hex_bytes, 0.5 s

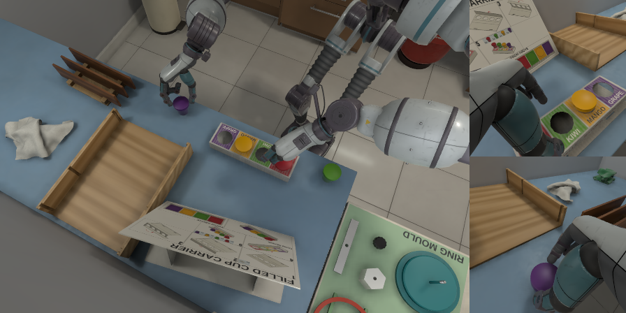R -205 888 606, 6 92 -39, -99 1 -13, 36, tips 22 19 154, 22 95 155, 8 55 93. L 115 849 396, -27 92 27, 73 1 68, 46, tips 22 -12 153, 21 -103 155, 9 -54 93. Camera 1735, -1 92 40, 100 1 0

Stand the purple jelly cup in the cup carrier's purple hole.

7F97FC81A800800801D9F8068717EE81178A7EE8008047D335DA805E17947E890B9CC800800800800800800800800800
